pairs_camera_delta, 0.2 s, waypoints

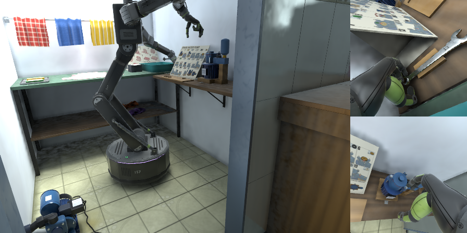R 133 -572 1489, 4 95 32, 99 -8 10, 71, tips 14 4 124, 23 90 125, 6 90 125, -9 40 66, -21 39 60. L 39 -439 2162, 19 89 40, -52 -26 81, 19, tips 17 -23 106, 17 -71 108, 6 -43 74, -10 -40 65, -22 -40 59. Base. Camera 1027, -3 -95 -32

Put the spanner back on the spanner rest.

R: position x=+0 y=+0 z=+0 grip=+1 thumb thumb_x=+0 thumb_y=+0 thumb_z=+0 index index_x=+0 index_y=+0 index_z=+0 middle middle_x=+0 middle_y=+0 middle_z=+0 ring ring_x=+0 ring_y=+0 ring_z=+0 little little_x=+0 little_y=+0 little_z=+0 | L: position x=+0 y=-8 z=-2 grip=+1 thumb thumb_x=+0 thumb_y=+0 thumb_z=+0 index index_x=+0 index_y=+0 index_z=+0 middle middle_x=+0 middle_y=+0 middle_z=+0 ring ring_x=+0 ring_y=+0 ring_z=+0 little little_x=+0 little_y=+0 little_z=-1 | base forward=+0 left=+0 turn_left=+0.0
